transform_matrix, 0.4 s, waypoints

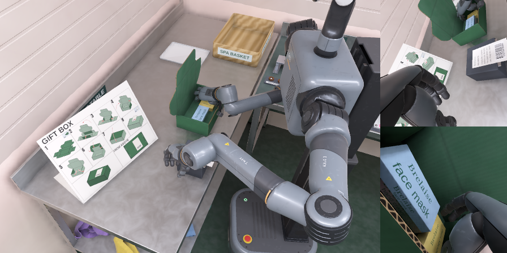R 399 -292 39, -9 -51 -86, 94 -33 10, 80, tips 17 -2 123, 28 95 125, 6 96 125, -17 96 121. L 487 227 211, 24 11 -97, -38 93 1, 31, tips 17 -23 124, 26 -70 125, 6 -70 124, -15 -70 121. Base. Camera 399 843 1099, 5 -67 -74, -100 -7 0
right matrix: 0.329 0.940 -0.087 0.399 0.799 -0.326 -0.506 -0.292 -0.504 0.097 -0.858 0.039; gripper: 0.080; thumb: 0.017 -0.002 0.123; index: 0.028 0.095 0.125; middle: 0.006 0.096 0.125; ring: -0.017 0.096 0.121
left matrix: -0.894 -0.378 0.239 0.487 -0.363 0.926 0.107 0.227 -0.262 0.009 -0.965 0.211; gripper: 0.031; thumb: 0.017 -0.023 0.124; index: 0.026 -0.070 0.125; middle: 0.006 -0.070 0.124; ring: -0.015 -0.070 0.121
base: 0.000 0.000 0.000

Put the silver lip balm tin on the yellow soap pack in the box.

right matrix: 0.361 0.927 -0.101 0.389 0.798 -0.363 -0.482 -0.303 -0.484 0.093 -0.870 0.114; ring: -0.017 0.095 0.121
left matrix: -0.894 -0.378 0.239 0.487 -0.363 0.926 0.107 0.227 -0.262 0.008 -0.965 0.211; middle: 0.006 -0.070 0.125; ring: -0.015 -0.071 0.121
